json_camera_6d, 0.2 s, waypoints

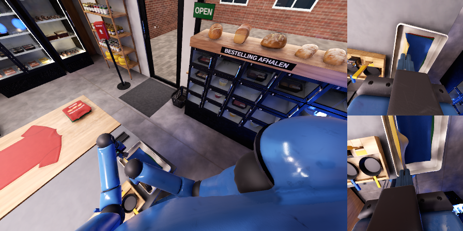R -174 353 672, -2 58 81, 61 -64 47, 2. L -332 261 748, 2 61 79, 60 -64 48, 2. Base. Camera 903, 0 -64 -77
{"right": {"position": [-0.174, 0.353, 0.672], "rotation": [-0.794, -0.502, 0.342, 0.607, -0.639, 0.472], "gripper": 0.002}, "left": {"position": [-0.332, 0.261, 0.748], "rotation": [-0.798, -0.466, 0.382, 0.602, -0.639, 0.479], "gripper": 0.002}, "base": [0.000, 0.000, 0.000]}

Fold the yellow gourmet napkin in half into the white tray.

{"right": {"position": [-0.174, 0.359, 0.668], "rotation": [-0.782, -0.511, 0.357, 0.623, -0.625, 0.469], "gripper": 0.000}, "left": {"position": [-0.330, 0.264, 0.747], "rotation": [-0.786, -0.475, 0.395, 0.617, -0.627, 0.475], "gripper": 0.000}, "base": [0.000, 0.000, 0.000]}
